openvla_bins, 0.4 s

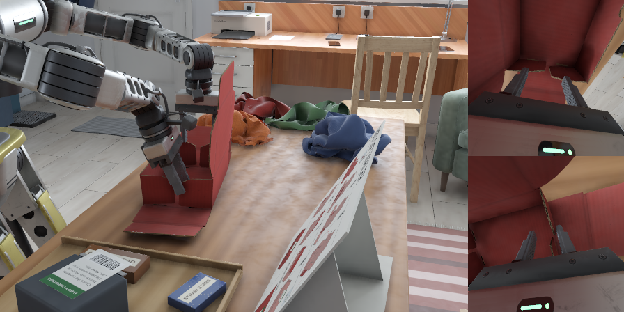R -115 61 1187, 36 87 34, -14 42 -90, 40. L -89 -47 1386, -1 93 36, -98 -8 17, 68. Base. Camera 534, 1 -93 -35

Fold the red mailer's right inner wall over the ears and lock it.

128 142 127 112 138 105 33 128 128 128 128 128 128 160 128 128 128
